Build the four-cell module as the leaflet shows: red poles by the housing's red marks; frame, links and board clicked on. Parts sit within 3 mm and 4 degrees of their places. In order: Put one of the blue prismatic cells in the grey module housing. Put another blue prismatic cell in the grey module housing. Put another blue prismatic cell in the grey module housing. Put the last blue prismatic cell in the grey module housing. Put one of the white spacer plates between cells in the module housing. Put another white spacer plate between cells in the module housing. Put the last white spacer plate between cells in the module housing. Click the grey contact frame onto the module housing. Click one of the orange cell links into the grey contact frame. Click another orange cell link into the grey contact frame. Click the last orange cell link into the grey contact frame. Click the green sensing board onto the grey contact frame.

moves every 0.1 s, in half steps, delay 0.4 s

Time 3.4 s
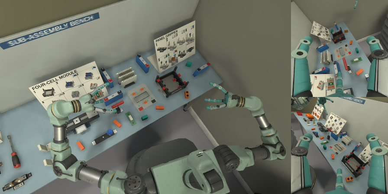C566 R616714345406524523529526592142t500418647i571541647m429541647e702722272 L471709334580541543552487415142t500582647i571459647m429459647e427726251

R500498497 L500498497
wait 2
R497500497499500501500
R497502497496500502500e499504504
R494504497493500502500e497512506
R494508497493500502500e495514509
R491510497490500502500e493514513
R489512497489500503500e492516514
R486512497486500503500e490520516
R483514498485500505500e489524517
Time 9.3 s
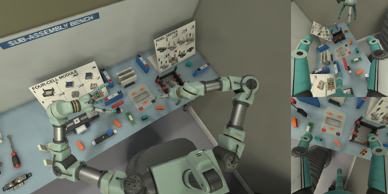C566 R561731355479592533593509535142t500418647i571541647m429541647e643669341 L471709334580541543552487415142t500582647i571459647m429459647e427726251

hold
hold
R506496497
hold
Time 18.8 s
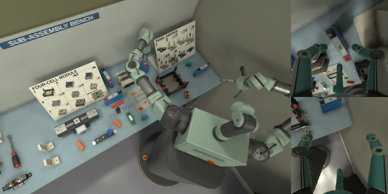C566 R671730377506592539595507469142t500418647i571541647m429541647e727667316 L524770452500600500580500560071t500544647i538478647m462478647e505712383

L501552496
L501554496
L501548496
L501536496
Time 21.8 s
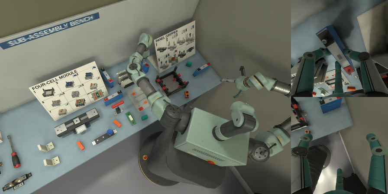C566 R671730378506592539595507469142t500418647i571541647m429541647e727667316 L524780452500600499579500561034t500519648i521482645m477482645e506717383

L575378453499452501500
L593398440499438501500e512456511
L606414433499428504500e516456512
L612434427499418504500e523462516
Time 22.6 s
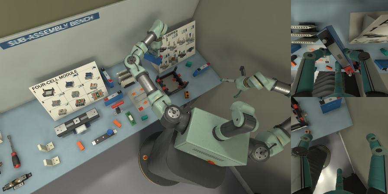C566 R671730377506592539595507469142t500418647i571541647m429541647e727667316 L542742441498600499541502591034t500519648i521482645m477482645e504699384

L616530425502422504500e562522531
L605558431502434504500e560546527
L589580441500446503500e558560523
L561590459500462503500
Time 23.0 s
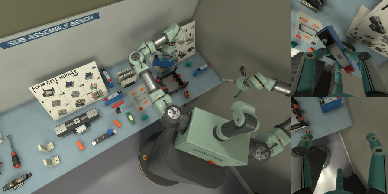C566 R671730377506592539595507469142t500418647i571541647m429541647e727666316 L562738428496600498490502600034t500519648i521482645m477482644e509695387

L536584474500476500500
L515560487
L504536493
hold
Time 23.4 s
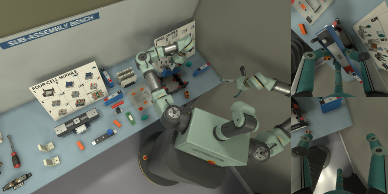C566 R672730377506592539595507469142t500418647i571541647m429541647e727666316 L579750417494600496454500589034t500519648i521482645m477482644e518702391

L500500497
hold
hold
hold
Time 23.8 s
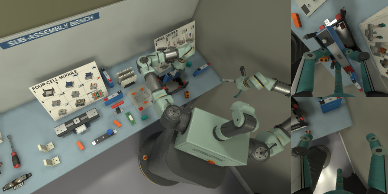C566 R671730377506592539595507469142t500418647i571541647m429541647e727667316 L582761415494600496448500585034t500519648i521482645m477482644e521711391

hold
L497492497
hold
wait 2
L500502497504500504500
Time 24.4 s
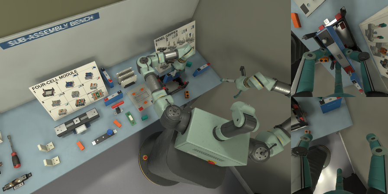C566 R672730377506592539595507469142t500418647i571541647m429541647e727667316 L582762415494600496448500585034t500519648i521482645m477482644e521712391

L501512499507502504500
L501518499507502504500
L501518496
L503514497
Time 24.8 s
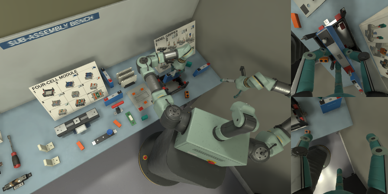C566 R671730377506592539595507469142t500418647i571541647m429541647e727667316 L582762415494600496448500585034t500519648i521482645m477482644e521711391

L504510498
L506508500
L506508500
L501512496503500497500
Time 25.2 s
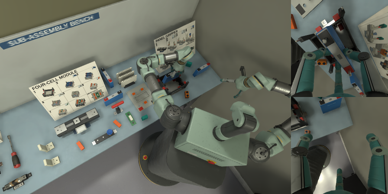C566 R671730377506592539595507469142t500418647i571541647m429541647e727667316 L582766416492600499448496586034t500519648i521482645m477482644e521713391

L496514493506500494500
L491520492505500491500
L490524490505500491500
L493532493
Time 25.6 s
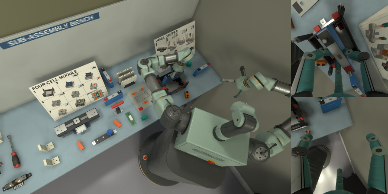C566 R671730377506592539595507469142t500418647i571541647m429541647e727667316 L583769416492600499448496586034t500519648i521482645m477482644e522715391

L497536494503500497500
L500534497
L500526497
L500512497
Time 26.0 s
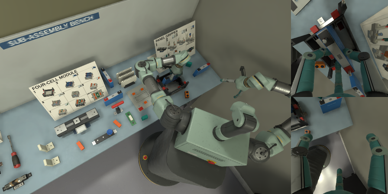C566 R671730377506592539595507469142t500418647i571541647m429541647e727667316 L582774415497600502448496585034t500519648i521482645m477482644e518719389

hold
hold
hold
hold
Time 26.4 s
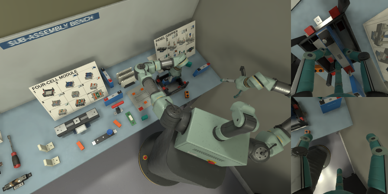C566 R672730377506592539595507469142t500418647i571541647m429541647e727667316 L581781415498600503448496585034t500519648i521482645m477482644e517723387

Lt500497499i501503501m500503501
L501488496t500501500i499500500m500500501
L501468496t500501500i501499500m498499500
L497444497500502500500t500501499i503499499m497499499
L487416499503508500500t500502499i504499500m496499499
L469402504507518498500t500510499i509497501m492497501
L425416512513536498500t500516499i511497502m489497502
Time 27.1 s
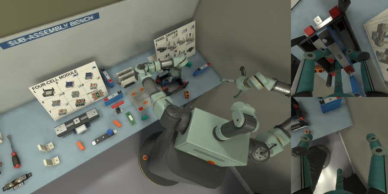C566 R672730377506592539595507469142t500418647i571541647m429541647e727667316 L581781415498600503448496585036t500521649i521481645m477481645e517724387

L384442520514554500500t500513499i508500501m492499502
L353474526501566501500t500507499i503502501m496501501
L345496529487568505500i499503500m501503500
L369504527480556503500m504503500
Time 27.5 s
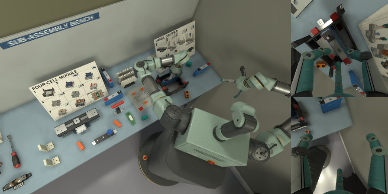C566 R672730377506592539595507469142t500418647i571541647m429541647e727667316 L580769416498600505452495588043t500524648i525480645m473480644e515716388

L403506521484538502500
L445502511492520500500
Li500501500m501501500
hold
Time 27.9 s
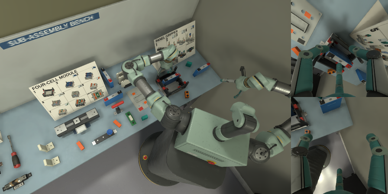C566 R671730377506592539595507469142t500418647i571541647m429541647e727667316 L558762420500600507485493599060t500536647i532480646m466480646e498708379

hold
hold
L500496497 B500500501
B500500507
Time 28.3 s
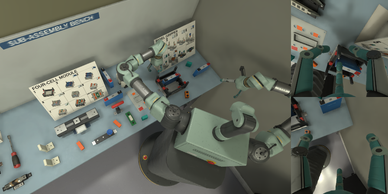C566 R671730377506592539595507469142t500418647i571541647m429541647e727667316 L545763423501600500502500600056t500536647i531481646m469482646e492706375

B501500519
B502501533
B502501545
B502502556
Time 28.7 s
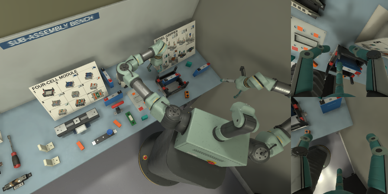C566 R671730377506592539595507469142t500418647i571541647m429541647e726667316 L544763423500600500502500600056t500536647i531482646m469482646e492706375

B503502565
B503502572
B503502576
B503502577
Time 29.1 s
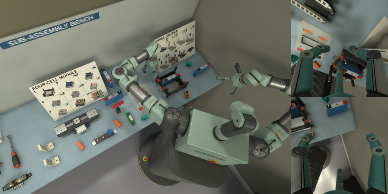C566 R663730384502592540597507477142t500418647i571541647m429541647e723667328 L532763418500600500493500600056t500536647i531482646m469482646e484706366

B503502575
B503502570
B503502563
B503501555
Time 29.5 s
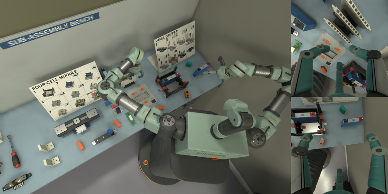C566 R639730396494592539600507498142t500418647i571541647m429541647e709667353 L504763403500600500473500596056t500536647i531482646m469482646e468706341

B502501544
B501501531
B501501516
hold
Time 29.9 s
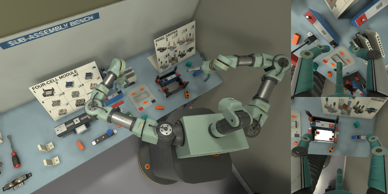C566 R613730403486592537598507518142t500418647i571541647m429541647e691667376 L480763381500600500453500588056t500536647i531482646m469482646e458706314

hold
hold
hold
hold
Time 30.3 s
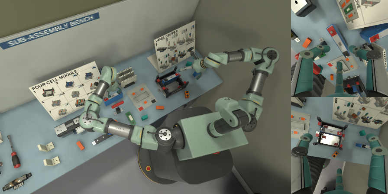C566 R601730404483592536596507528142t500418647i571541647m429541647e681667385 L471763370500600500445500583056t500536647i531482646m469482646e455706301

hold
R524500515496508502500t500508500i493496500m507496500
R550506537493520504500t500512500i490494500m510494500
R585520565492542509500t500511500i490494500m510494500
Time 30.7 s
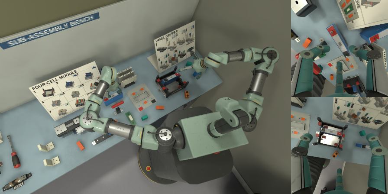C566 R601730404483592536596507528142t500418647i571541647m429541647e681667385 L471763370500600500445500583056t500536647i531482646m469482646e455706301

R608534584493562513500t500509499i491495499m509495499
R621548594498580517500t500506500i491495500m509495500
R622558595502588521500t500505500i490495500m510495500
R619566592495592520500t500505500i490494500m510494500
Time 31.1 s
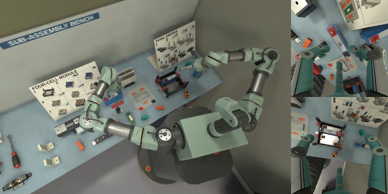C566 R604730406484592535597508524134t500425647i565537647m435537647e684668384 L470763370500600500445500583056t500536647i531482646m469482646e455706301

R615572591481590520500t500507500i490494500m510494500
R605576584464580515500t500508500i490494500m510494500
R596578579451570508500t500508500i490494500m510494500
R585584570449558504500t500508500i496498500m504498500
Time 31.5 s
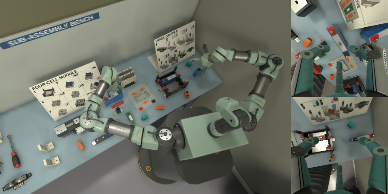C566 R623738422490592538597518482110t500435647i554531647m446531647e696677380 L471763370500600500445500583056t500536647i531482646m469482646e455706301

R575596563453548502500t500508500i496498500m504498500
R558592547467534499500t500509500
R536574526482520499500t500499500
R517542511t500507499i487492497m513492497
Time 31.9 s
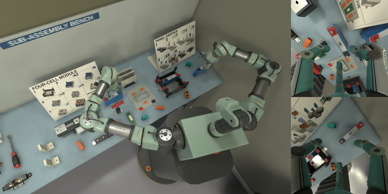C566 R642751437498597523574518435087t500443647i542524647m458524647e699686380 L471763370500600500445500583056t500536647i531482646m469482646e455706301

R507518501t500504500i499499500m501499500
Rt500511499i489494498m511494498
Rt500501500i506503501m494503501
hold
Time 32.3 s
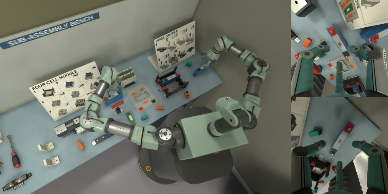C566 R653767445500600500556500417076t500452647i539523647m461523647e691694386 L471763370500600500445500583056t500536647i531482646m469482646e455706301

Ri507504501m493504501
hold
R500498497
hold
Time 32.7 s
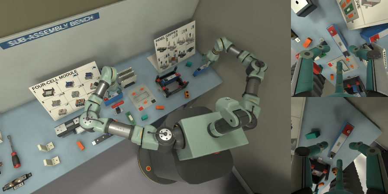C566 R654769446500600500555500417059t500459646i531518646m469518646e690696386 L471763370500600500445500583056t500536647i531482646m469482646e455706301

R500496497
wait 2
R500516497500502500500
R500536497
R501552496
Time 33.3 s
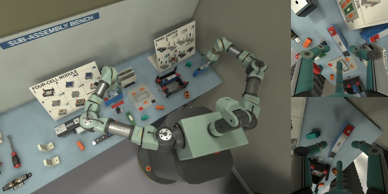C566 R653769446500600500556500417072t500456646i538522647m462522647e690696386 L471763370500600500445500583056t500536647i531482646m469482646e455706301

R503554497
R503548497
R501538496
R500524497
hold
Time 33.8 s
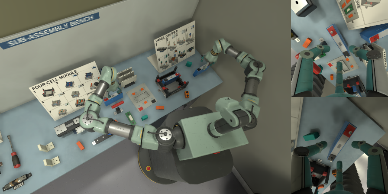C566 R653774446500600500555500416072t500456646i538522647m462522647e689699387 L471763370500600500445500583056t500536647i531482646m469482646e455706301

hold
hold
hold
Rt500517501i488493500m512493500
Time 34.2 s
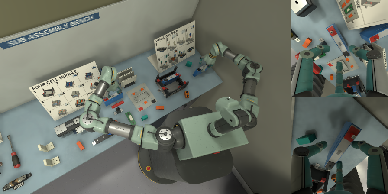C566 R653782446500600500555500416072t500456646i538522647m462522647e688703387 L471763370500600500445500583056t500536647i531482646m469482646e455706301

Rt500513503
Rt500514503i488493500m512493500
Rt500516500i488493499m512493499
Rt500517498i488493499m512493499
Ri488493498m512492498
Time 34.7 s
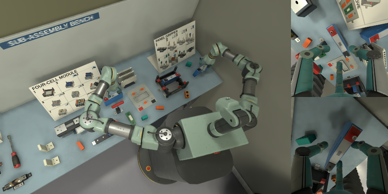C566 R653782446500600500555500416060t500463647i534519647m466519647e688703387 L471763370500600500445500583056t500536647i531482646m469482646e455706301

Rt500520494i489491498m511490498
Rt500524491i492489496m508488496
Rt500527488i497488495m504487495
Rt500529485i502486496m498486496
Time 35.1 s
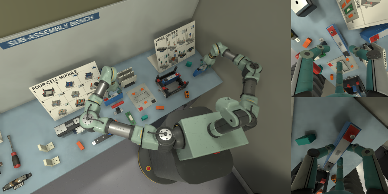C566 R653782446500600500555500416035t500477649i522515647m478515647e688703387 L471763370500600500445500583056t500536647i531482646m469482646e455706301

Rt500530483i506486496m494486496
hold
hold
hold
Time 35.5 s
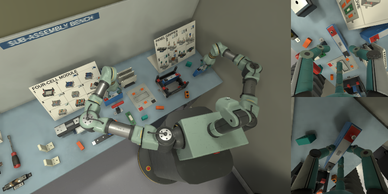C566 R653782446500600500555500416032t500479650i520516647m480517648e688703387 L471763370500600500445500583056t500536647i531482646m469482646e455706301

hold
R503494494
R503492494
hold
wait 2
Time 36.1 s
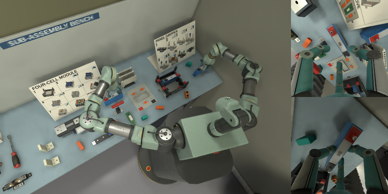C566 R653783446500600501555500416034t500481648i521518646m478518646e688703387 L471763370500600500445500583056t500536647i531482646m469482646e455706301

R500476497
R497456494
R480424481
R458400463499500501500
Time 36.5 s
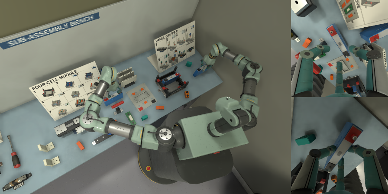C566 R653783446500600500555500416034t500482648i521518646m478518646e689703387 L471763370500600500445500583056t500536647i531482646m469482646e455706301

R434386445
R416388431499502501500
R405398423499502501500
R399410417497502503500
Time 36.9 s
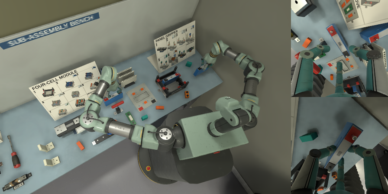C566 R652776444500600500555500416034t500481648i521518646m478518646e690700387 L471763370500600500445500583056t500536647i531482646m469482646e455706301

R395422413496502504500 L501498499
R392432410496502504500
R389444408496502504500
R386454405e437478523
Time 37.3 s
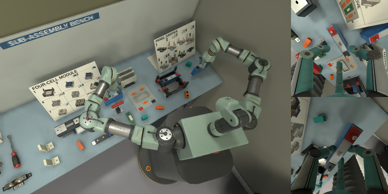C566 R637758433499600500554500416034t500481648i521518646m478518646e690690386 L471763370500600500445500583056t500536647i531482646m469482646e455706301

R385470404497502503500e430488524
R385486404497502503500e423500526
R393512412496502504500e420518526
R409536424e428534523
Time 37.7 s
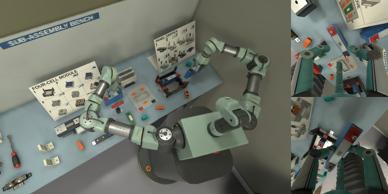C566 R618748418497600498553500415034t500481648i521518646m478518646e685685388 L471763370500600500445500583056t500536647i531482646m469482646e455706301

R441558449e451546517
R472570471e473552510
R496558490e486544506
R503538497e494532503
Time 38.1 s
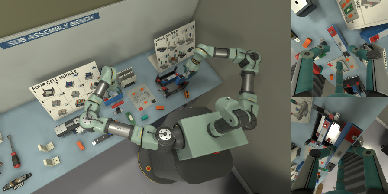C566 R598748403495600497552499415034t500481648i521518646m478518646e672684392 L471763370500600500445500583056t500536647i531482646m469482646e455706301

R503514497e496514502
Re497502500
hold
hold
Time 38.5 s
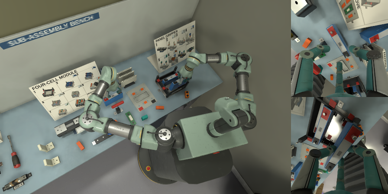C566 R593760398495600496552499415034t500481648i521518646m478518646e666692394 L471763370500600500445500583056t500536647i531482646m469482646e455706301

hold
R504502501504500504500
R503514503506502506500
R501520501506502506500
